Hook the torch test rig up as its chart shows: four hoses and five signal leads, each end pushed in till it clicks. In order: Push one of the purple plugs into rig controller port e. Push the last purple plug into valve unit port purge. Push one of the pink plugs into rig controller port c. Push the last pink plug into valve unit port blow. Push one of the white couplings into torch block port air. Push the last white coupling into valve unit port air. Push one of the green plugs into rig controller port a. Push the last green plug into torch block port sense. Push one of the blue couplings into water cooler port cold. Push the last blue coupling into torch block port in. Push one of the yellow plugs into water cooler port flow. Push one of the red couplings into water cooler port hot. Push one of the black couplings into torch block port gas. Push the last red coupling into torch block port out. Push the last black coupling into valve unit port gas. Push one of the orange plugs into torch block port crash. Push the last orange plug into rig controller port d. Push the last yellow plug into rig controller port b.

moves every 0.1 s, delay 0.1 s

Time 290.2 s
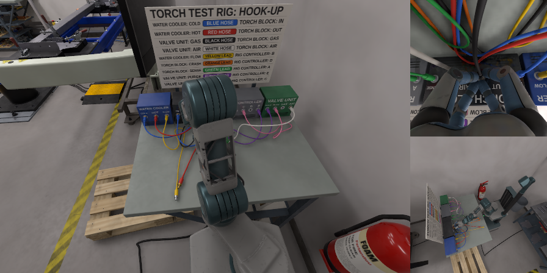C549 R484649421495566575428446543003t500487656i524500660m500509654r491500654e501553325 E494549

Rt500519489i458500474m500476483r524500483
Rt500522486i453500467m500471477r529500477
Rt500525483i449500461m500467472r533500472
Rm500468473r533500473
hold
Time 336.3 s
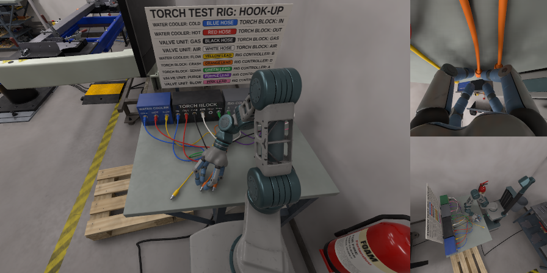C549 R498663334463570439534449421033t500474657i520500655m500526657r474500657e541558345 E494549

Rt500500501i515500506m500499500r501500500
Rt500512500i496500503m500488500r512500500
Ri494500502
Rt500502499i501500500m500498499r501500499
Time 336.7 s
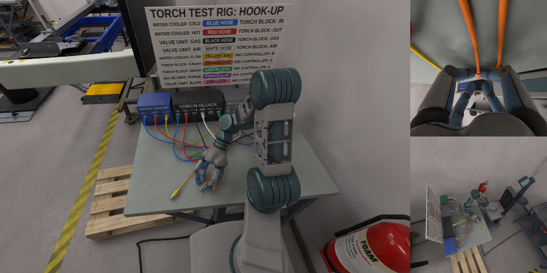C549 R498663334463570439534449421023t500479659i518500657m500521658r479500658e540558345 E494549

R500501499t500517491i479500489m500479489r520500489
Rt500529483i463500475m500466476r534500476
Rt500535478i456500466m500460468r541500468
Rm500466472r534500472
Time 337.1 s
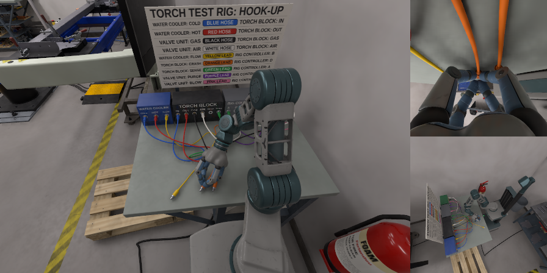C549 R498664334463570439534449421007t500482657i515500656m500508653r491500653e541559345 E494549

Rm500467472
Rt500530481i461500469m500470476r530500476
Rt500529481i459500467m500469474r532500474
Rt500530479i457500465m500467472r533500472
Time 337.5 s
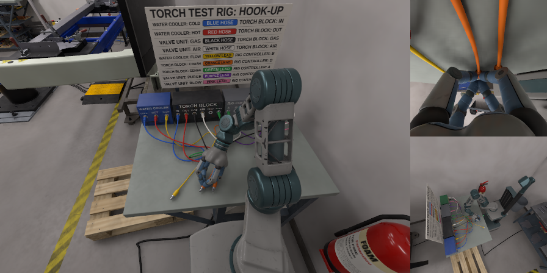C549 R498663334462569439534449421004t500485656i515500657m500508653r491500653e541559345 E494549

hold
Rt500527482i461500469m500471476r530500476
R500499499t500512492i478500486m500488491r513500491
R500498499t500495499i502500498m500510502r491500502
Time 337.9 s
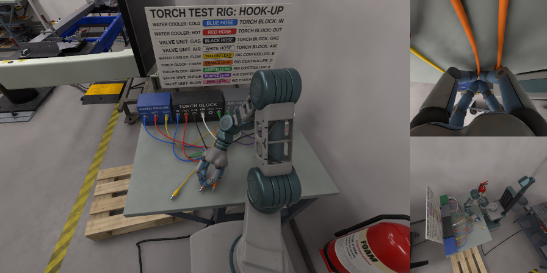C549 R498663334462569439534449421004t500485656i515500657m500508653r491500653e541559345 E494549

R500497500t500489501i511500501m500518505r483500505
R500493500t500488502i513500501
R500487500t500489502i513500502m500511503r489500503
R498479496t500497501i505500501
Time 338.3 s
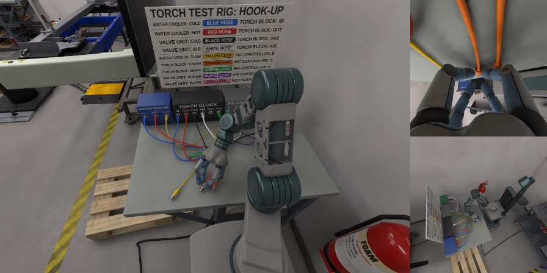C549 R498661333462569439534449421031t500474657i525500657m500523657r477500657e541558344 E494549

R494473491t500501500i500500501
R493477490i498500500
R496488494
hold
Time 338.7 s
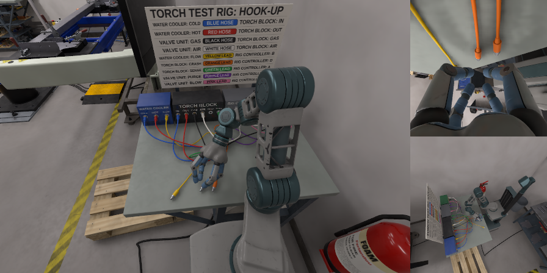C549 R497652330462570439534449421034t500473657i527500658m500526657r474500657e542553336 E494549

hold
hold
hold
hold
hold
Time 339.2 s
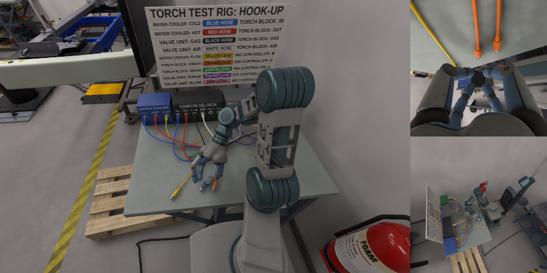C549 R496652330462569439534449421034t500473657i526500657m500526657r474500657e542553336 E494549

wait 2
R502505502503502499500
R503511505505503497500
R503514505506504495500
R502516504507504495500e504498493
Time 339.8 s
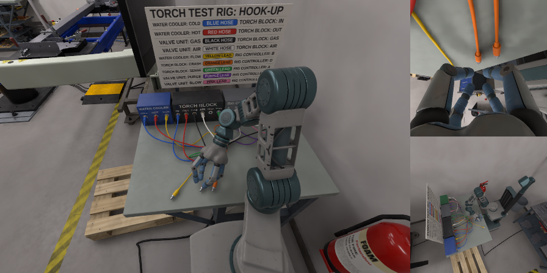C549 R497655332462573443531452418034t500473657i526500657m500526657r474500657e542553335 E494549

R502515503505503497500e505501498
R503512502503501499500e503503504
R501509502e502503504
R499506500e501503504
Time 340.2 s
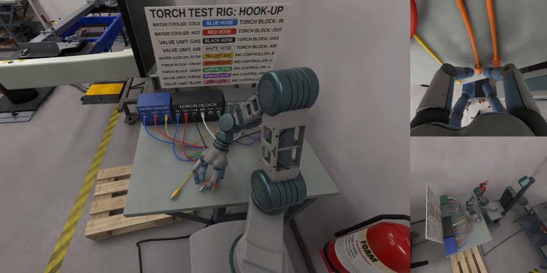C549 R498661333464578449526456414034t500473657i526500657m500526657r474500657e543553334 E494549

R498503501e500503503
R496501502e499502502
R495500503
R495500503
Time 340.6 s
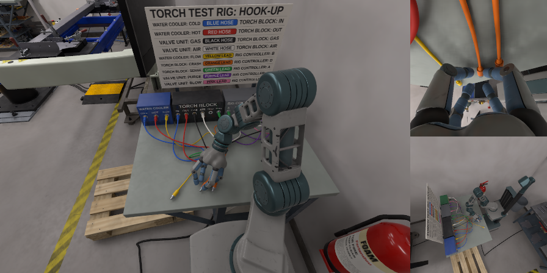C549 R497662333464578449526456414034t500473657i526500657m500526657r474500657e543554336 E494549

R498502502
R500505500
R502505499
R501504499
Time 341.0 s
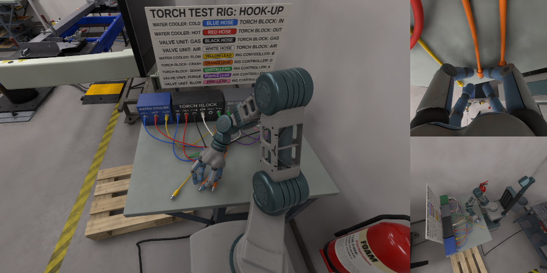C549 R496663334463578449526456414034t500474657i526500657m500526657r474500657e542555337 E494549

R501503499
hold
Ri502500501
Rt500498501i503500501
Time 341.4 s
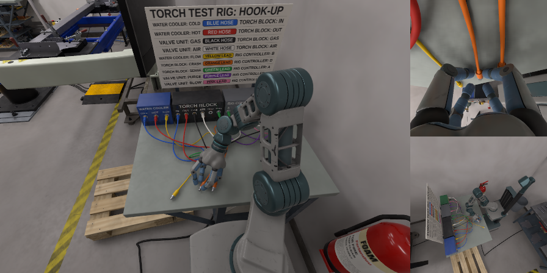C549 R496664334463578449526456414032t500475657i524500657m500526657r474500657e542555337 E494549

hold
Rt500497502i504500502
hold
Rt500510501i491500501m500488500r512500500
R500503500t500511500i490500501
R500504499t500503500i495500500m500494500r506500500
Rt500509493i485500491m500487491r513500491
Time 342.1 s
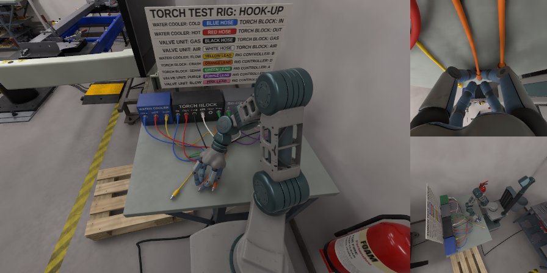C549 R496664334463578449526456414017t500481659i520500658m500517658r483500658e542555337 E494549

Rt500520485i470500478m500473479r527500479
Rt500528480i460500467m500465470r535500470
R500501500m500472476r528500476
R500499500i462500470r527500478
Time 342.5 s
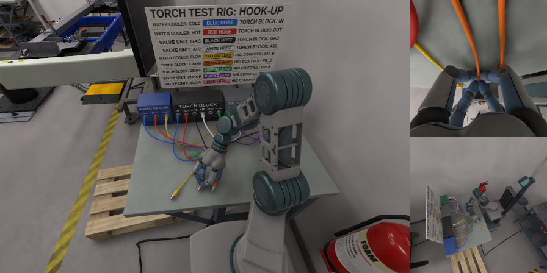C549 R496664334463578449526456414007t500483655i517500655m500508651r491500651e542555338 E494549

R500490502500501499500t500521488i468500477m500479484r521500484
R501479504500504497500t500515491i475500483m500486490r514500490
R503470512501512493500t500510495i483500490m500493496r507500496
R504467519503520488500t500511495i481500489m500492495r508500495
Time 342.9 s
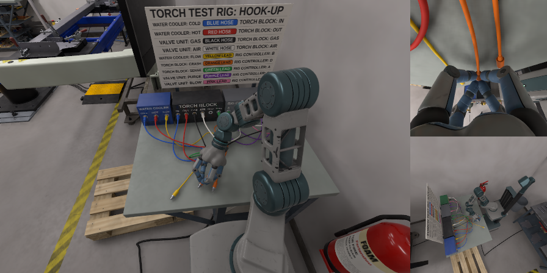C549 R497659335464579451521456413008t500482655i518500656m500509651r491500651e543553334 E494549

R505469526504527485500t500515492i476500485m500487491r513500491
R506473530504531485500t500518490i472500482m500483488r517500488
R507477534504534486500t500521488i468500478m500479485r521500485
R507481536505535487500t500523485i465500474m500476481r524500481
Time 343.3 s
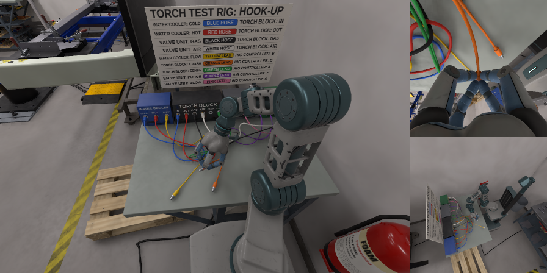C549 R499646348465589471475462411008t500482655i518500656m500509651r491500651e547548318 E494549

R506484536506535489500t500525483i462500470m500473478r527500478
R506486537506535492500
R506489538507536494500
R506492539507536495500
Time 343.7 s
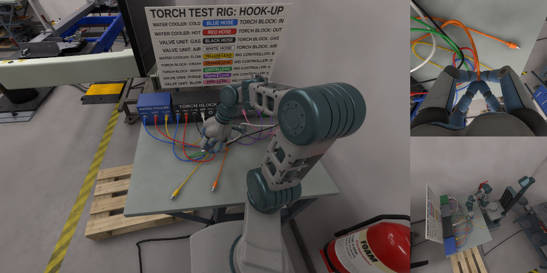C549 R502640364470595496429475434006t500483654i517500655m500508651r491500651e547547309 E494549

R505494539508536497500
R506495541509536499500
R506497540510536502500
R505500540511535504500
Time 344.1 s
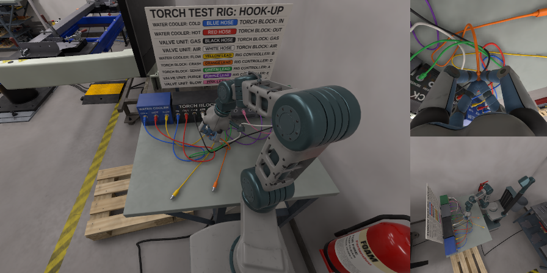C549 R504637382477595521404482478006t500483654i517500655m500508651r491500651e544547306 E494549

R504503540511535505500
R504506540512535507500
R503509540513534509500
R503512541513532510500
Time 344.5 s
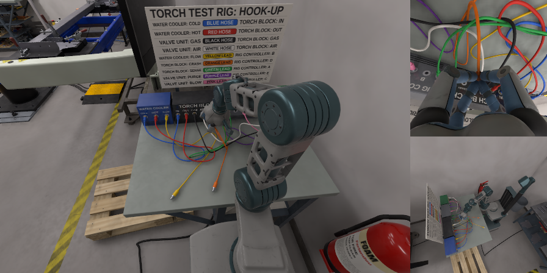C549 R505639399485588545407472524006t500484654i517500655m500508651r491500651e538547309 E494549

R502517544511524509500
R500521544508515506500
R500520535504508503500
R499516523
